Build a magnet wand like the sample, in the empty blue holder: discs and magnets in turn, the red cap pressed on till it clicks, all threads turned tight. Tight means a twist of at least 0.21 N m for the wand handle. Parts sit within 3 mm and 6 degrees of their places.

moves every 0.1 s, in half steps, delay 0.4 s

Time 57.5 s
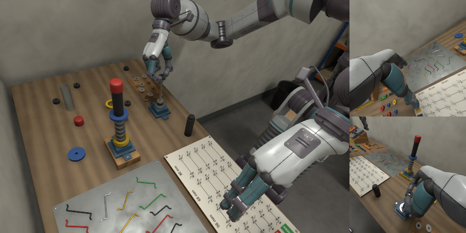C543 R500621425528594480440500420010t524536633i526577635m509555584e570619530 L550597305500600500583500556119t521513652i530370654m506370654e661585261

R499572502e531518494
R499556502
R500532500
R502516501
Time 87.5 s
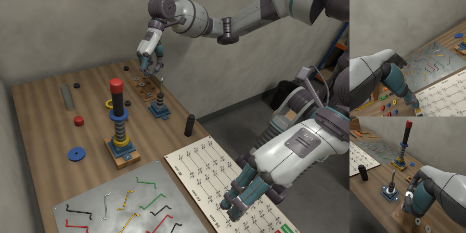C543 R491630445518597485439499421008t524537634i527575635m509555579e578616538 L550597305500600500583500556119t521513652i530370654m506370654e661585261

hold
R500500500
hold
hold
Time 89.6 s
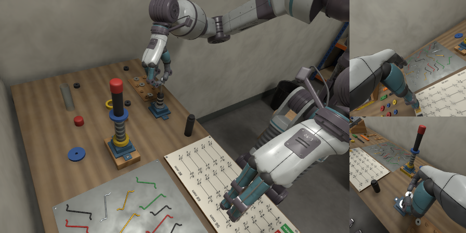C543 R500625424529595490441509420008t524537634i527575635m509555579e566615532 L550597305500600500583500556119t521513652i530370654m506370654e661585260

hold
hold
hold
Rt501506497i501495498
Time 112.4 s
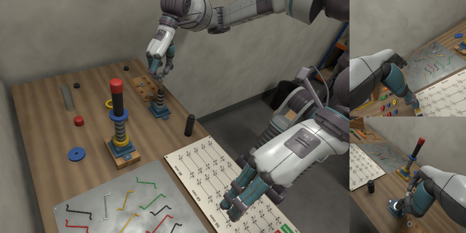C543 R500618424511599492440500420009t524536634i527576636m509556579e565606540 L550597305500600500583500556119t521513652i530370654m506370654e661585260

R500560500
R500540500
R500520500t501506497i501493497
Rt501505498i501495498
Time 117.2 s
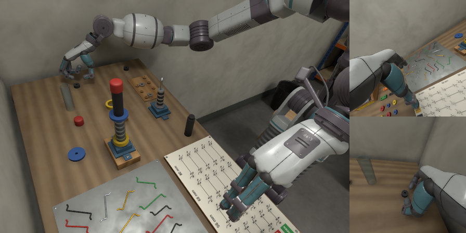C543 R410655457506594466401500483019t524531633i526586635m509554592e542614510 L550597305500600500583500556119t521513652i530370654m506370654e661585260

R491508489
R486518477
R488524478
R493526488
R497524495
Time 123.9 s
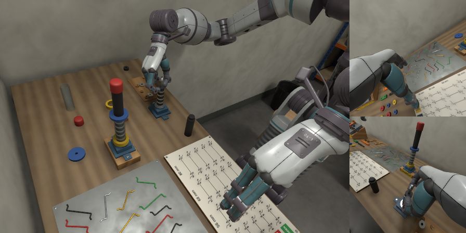C543 R500633425528594480440500420011t525536633i526578635m509555583e574617535 L550597305500600500583500556119t521513652i530370654m506370654e661585261

hold
Rt500499500i500501500
Rt500499500i500501500
Rt500496500i499503500
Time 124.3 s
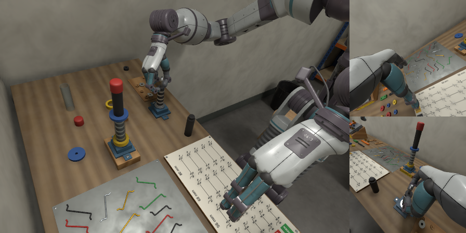C543 R500633425528594480440500420011t524535634i526578635m509555584e574617535 L550597305500600500583500556119t521513652i530370654m506370654e661585261

Rt500495500i499507500m500499503
Rt500497500m500499506
Rt500500499m500500507
Rt500501500m500500506
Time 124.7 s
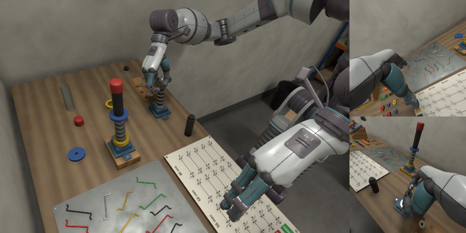C543 R500633425528594480440500420014t524533634i526580636m509555583e574617535 L550597305500600500583500556119t521513652i530370654m506370654e661585261

Rt500501500
R498500501
R489498509m500500501
R478496518500502500500
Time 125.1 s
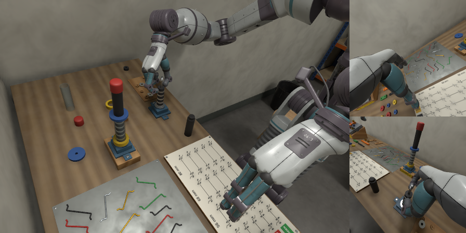C543 R500633425528594480440500420020t524530633i525586636m509555590e574617535 L550597305500600500583500556119t521513652i530370654m506370654e661585261

R469500528500510500500
R468506537499520502500
R477510537499528502500
R487512531499534502500
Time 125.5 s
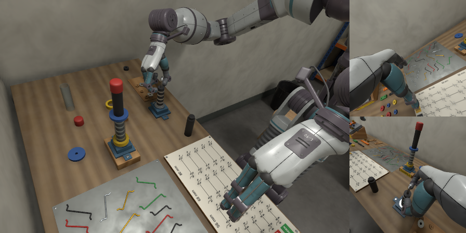C543 R498633426528594480440500420019t524531633i525586636m509554592e574617535 L550597305500600500583500556119t521513652i530370654m506370654e661585261

R493516529499538502500
R494518527499538502500
R492516527501538502500
R492516527502536501500
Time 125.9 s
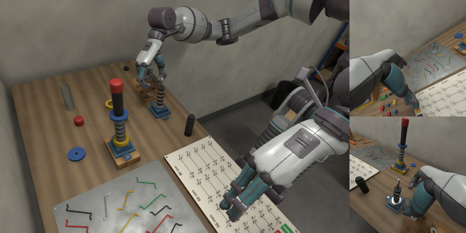C543 R492634433524594475428500430019t524531633i525586636m509554593e578617536 L550597305500600500583500556119t521513652i530370654m506370654e661585260

R494516527502536501500
R494516527501538502500
R494516527501538502500
R494516527501536502500
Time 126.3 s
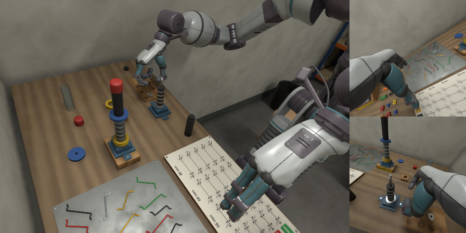C543 R491638439516594470412499453019t524531633i525586636m509554593e589622536 L550597305500600500583500556119t521513652i530370654m506370654e661585260

R492518527501536502500
R492518527500538500500
R493518525500538500500
R493516525501536502500
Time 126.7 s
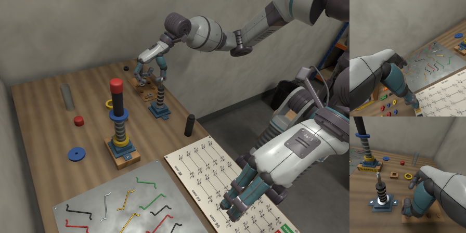C543 R489641445506594467402499478019t524531633i525586636m509554593e598628532 L550597305500600500583500556119t521513652i530370654m506370654e661585260

R495516526501536502500
R495516526502538501500
R493516525502538501500
R491516524501538502500
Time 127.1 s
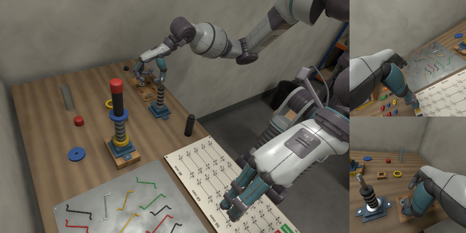C543 R487645450497594466400499505019t524531633i525586636m509554593e607634525 L550597305500600500583500556119t521513652i530370654m506370654e661585260

R493518525501538502500
R493518525502536501500
R493516525502536501500
R491516522502536501500
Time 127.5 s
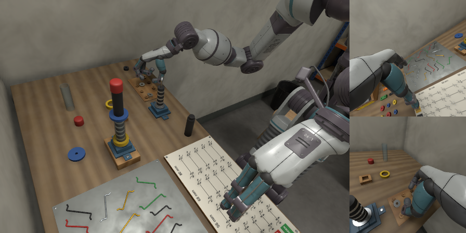C543 R485648456487594468405498532019t524531633i525586636m509554593e612641515 L550597305500600500583500556119t521513652i530370654m506370654e661585261

R492516519502532501500
R494512515502526501500
hold
R499502502
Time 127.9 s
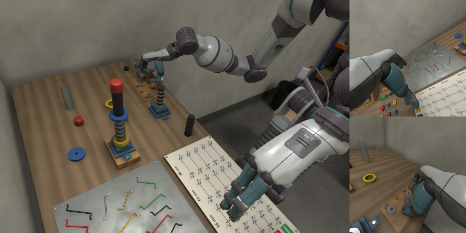C543 R483651462479594472415497553019t524531633i525586636m509554593e616646503 L550597305500600500583500556119t521513652i530370654m506370654e661585260

hold
R500500500500502500500
R498500499
R498500499500500500500
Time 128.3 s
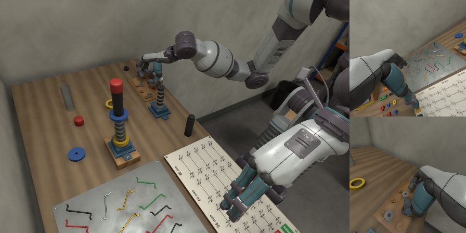C543 R482653465475594477426497567019t524531633i525586636m509554593e616650495 L550597305500600500583500556119t521513652i530370654m506370654e661585260

hold
hold
R484516499
R470530497
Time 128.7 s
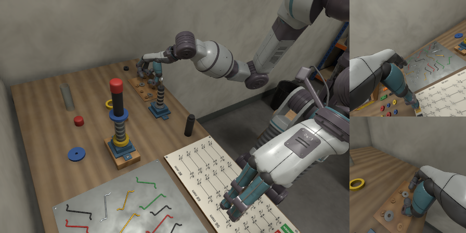C543 R482653465474594477427497568019t524531633i525586636m509554593e616650494 L550597305500600500583500556119t521513652i530370654m506370654e661585261

R473536498
R487532500
R498520499
hold
Ri500499499
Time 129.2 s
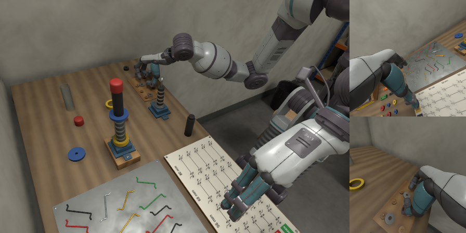C543 R479656465475594477426497568019t524531633i525586636m509554593e614650494 L550597305500600500583500556119t521513652i530370654m506370654e661585261

hold
Rt499500501i500498500
Rt499504500i500495500
Ri501495500
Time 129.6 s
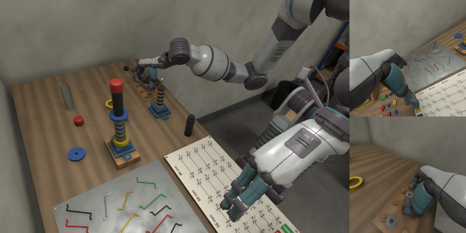C543 R477660465475594477426497568019t525531633i525586636m509554593e615650493 L550597305500600500583500556119t521513652i530370654m506370654e661585261

Ri501495500
Rt500502500i501495500
Rt500502500i501495500
Rt500502501i500495500
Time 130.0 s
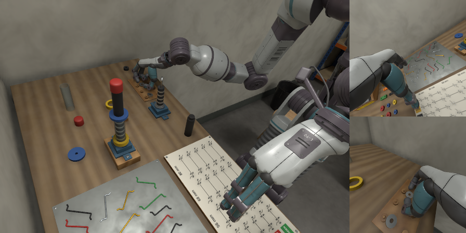C543 R477660465475594477426497568017t525532633i525583635m509554593e615650493 L550597305500600500583500556119t521513652i530370654m506370654e661585261

Rt500503501i500495500
Rt500501500i500499499
Rt500502499i501497498m500500498
R500502500m500500497
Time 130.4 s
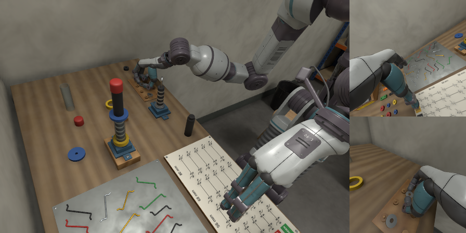C543 R477661465475594477427497568010t524535633i527578635m509554593e615650493 L550597305500600500583500556119t521513652i530370654m506370654e661585260

R500494500t500504499i501495498m500500496e495498509
R501482498500498500500m500500497
R505470491500488500500t500505498i501495498m500500496
R512460481500478500500t500506498i501494498m500500496
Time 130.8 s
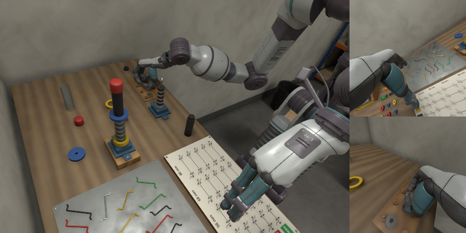C543 R477660465475594477427497568009t525536633i527576635m509554592e615650493 L550597305500600500583500556119t521513652i530370654m506370654e661585261

R517458472501468498500m500500496
R518458466501464498500t500507498m500500496
R519458464498462499500t501508497i501493497m500500496
R519458464498460499500t501509496i501492496m500500497
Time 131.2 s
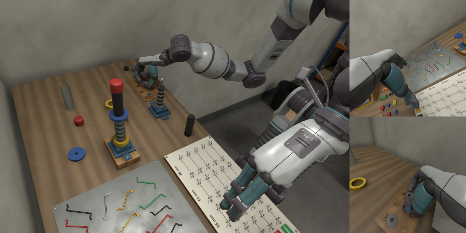C543 R478656463476594476423496564008t524536633i527575635m509554587e613650495 L550597305500600500583500556119t521513652i530370654m506370654e661585260

R519458464499460498500t501510496i501491496m500501498
R519458464499460498500i501490496e469468556
R519458464499460498500t501511495i502490495
R519458464499460498500t501512495i502489495
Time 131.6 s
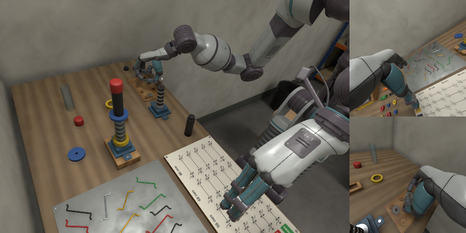C543 R482647456483594471409497542008t524536634i527575636m509555581e611646505 L550597305500600500583500556119t521513652i530370654m506370654e661585260

R519460464499460498500i502489494
R519458464499460498500t501513495i502488494
R519458464499460498500
R520458462499462498500
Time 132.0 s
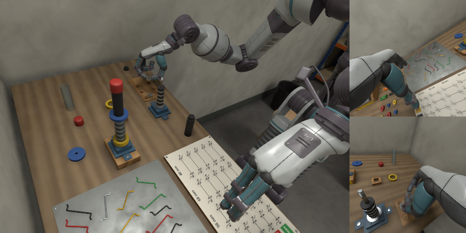C543 R486640449492594468402497518008t524536634i527575636m509555580e605640516 L550597305500600500583500556119t521513652i530370654m506370654e661585260

R520460462499462498500
R520458462499460498500t502513494m500500499
R517458463499460498500
R517460463497462497500
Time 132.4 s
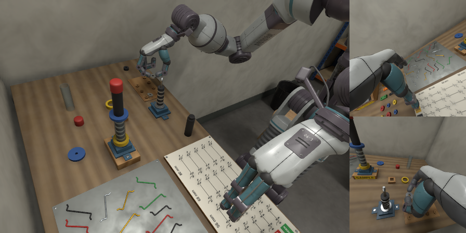C543 R491630441503595468401499486008t524537634i527575636m509555580e597633524 L550597305500600500583500556119t521513652i530370654m506370654e661585261

R516464467497466497500
R514472475498472499500
R506482485498484499500
Rt502512495i502490495
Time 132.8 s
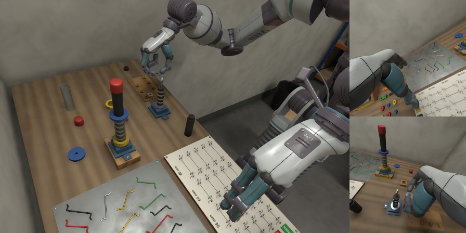C543 R495622433513594470409500459008t524537634i527575636m509555579e586627529 L550597305500600500583500556119t521513652i530370654m506370654e661585260

Rt501508496i501493496m500501499
Rt501507497i501494497
hold
hold
